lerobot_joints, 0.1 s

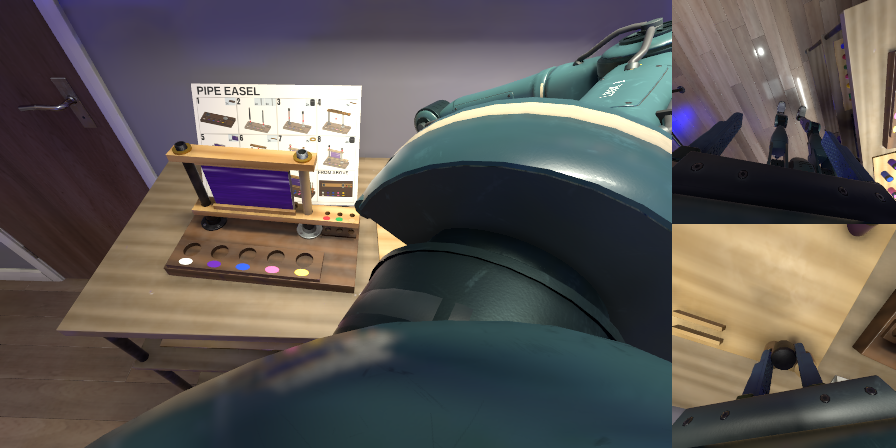R joints 71 107 -105 94 -86 56 9, 215 -617 78, 0 -1 -100, 41 91 -1, 31. L joints 105 49 -85 118 -74 99 -109, 376 180 337, 0 0 -100, 0 -100 0, 110. Torso joints 497. Base. Head -56 48. Camera 73 -65 583, 37 -55 -74, -83 -56 0
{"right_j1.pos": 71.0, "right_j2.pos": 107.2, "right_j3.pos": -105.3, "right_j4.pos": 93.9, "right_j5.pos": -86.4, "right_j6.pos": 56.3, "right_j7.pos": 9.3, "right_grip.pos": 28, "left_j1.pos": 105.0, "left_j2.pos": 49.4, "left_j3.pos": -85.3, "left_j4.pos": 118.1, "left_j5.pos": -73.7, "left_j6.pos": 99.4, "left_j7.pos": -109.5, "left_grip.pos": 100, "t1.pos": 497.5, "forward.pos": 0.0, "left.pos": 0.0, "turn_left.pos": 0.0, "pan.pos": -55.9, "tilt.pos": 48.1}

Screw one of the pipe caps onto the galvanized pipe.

{"right_j1.pos": 71.4, "right_j2.pos": 105.3, "right_j3.pos": -98.4, "right_j4.pos": 93.5, "right_j5.pos": -86.4, "right_j6.pos": 63.8, "right_j7.pos": -10.5, "right_grip.pos": 0, "left_j1.pos": 105.0, "left_j2.pos": 49.4, "left_j3.pos": -85.3, "left_j4.pos": 118.1, "left_j5.pos": -73.7, "left_j6.pos": 99.4, "left_j7.pos": -109.5, "left_grip.pos": 100, "t1.pos": 497.5, "forward.pos": 0.1, "left.pos": 0.0, "turn_left.pos": 0.0, "pan.pos": -55.9, "tilt.pos": 48.2}
